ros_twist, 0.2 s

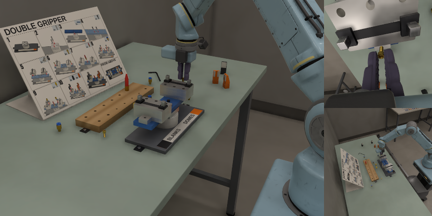R 526 -327 122, 0 0 -100, 100 1 0, 9. Base. Camera 94 651 549, 41 -79 -45, -88 -47 2

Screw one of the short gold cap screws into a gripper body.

twist: {linear: {x: 0.001, y: 0.000, z: -0.007}, angular: {x: 0.00, y: 0.00, z: 0.00}}
gripper: {position: 0.000}
cmd_vel: {linear: {x: 0.000, y: 0.000}, angular: {z: 0.00}}
